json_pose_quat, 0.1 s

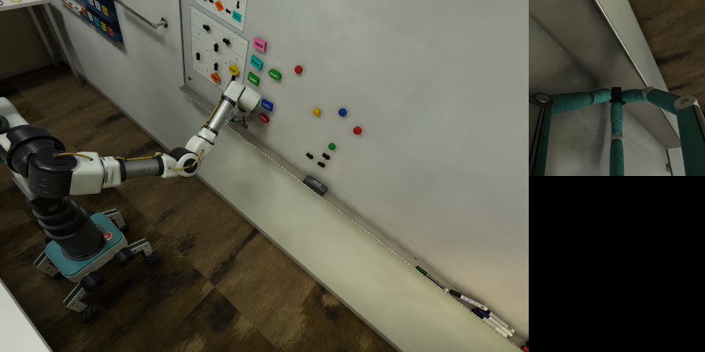R 825 -185 887, 26 46 -85, -55 79 27, 9, tips 0 -13 199, 9 7 199, -7 4 198. Base. Camera 22 -830 1819, 55 26 -79, 63 -76 19
{"arm": {"position": [0.825, -0.185, 0.887], "rotation": [0.193, -0.256, 0.926, 0.198], "gripper": 0.009, "thumb": [0.000, -0.013, 0.199], "index": [0.009, 0.007, 0.199], "middle": [-0.007, 0.004, 0.198]}, "base": [0.000, 0.000, 0.000]}

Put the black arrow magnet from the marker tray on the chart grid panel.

{"arm": {"position": [0.825, -0.184, 0.887], "gripper": 0.000, "thumb": [0.000, -0.010, 0.198], "index": [0.006, 0.001, 0.197], "middle": [-0.006, 0.003, 0.197]}, "base": [0.000, 0.000, -0.001]}
